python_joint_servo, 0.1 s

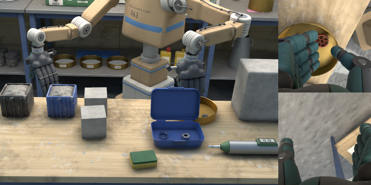R joints 51 13 54 15 -101 -83, 661 -241 737, 0 0 -100, 0 100 0, 156, tips 0 -96 181, 43 93 184, 14 93 184, -14 93 184, -43 93 184. L joints 1 87 101 88 -88 75, 399 556 881, 1 -3 -100, -44 -90 2, 29, tips 0 29 180, 43 -26 183, 14 -26 183, -14 -26 183, -43 -26 183. Torso joints 437. Camera 1647 1369 1699, -66 -58 -49, -68 73 5
right.servo_j([0.882, 0.226, 0.943, 0.254, -1.756, -1.453])
right.gripper.move(0.156)
right.move_thumb(0.000, -0.096, 0.181)
right.move_index(0.043, 0.093, 0.184)
right.move_middle(0.014, 0.093, 0.184)
right.move_ring(-0.014, 0.093, 0.184)
right.move_little(-0.043, 0.093, 0.184)
left.servo_j([0.016, 1.515, 1.770, 1.530, -1.535, 1.315])
left.gripper.move(0.029)
left.move_thumb(0.000, 0.029, 0.180)
left.move_index(0.043, -0.026, 0.183)
left.move_middle(0.014, -0.026, 0.183)
left.move_ring(-0.014, -0.026, 0.183)
left.move_little(-0.043, -0.026, 0.183)
torso.move(0.437)

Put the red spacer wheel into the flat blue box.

left.servo_j([0.020, 1.494, 1.767, 1.506, -1.542, 1.312])
left.move_thumb(0.000, 0.030, 0.180)
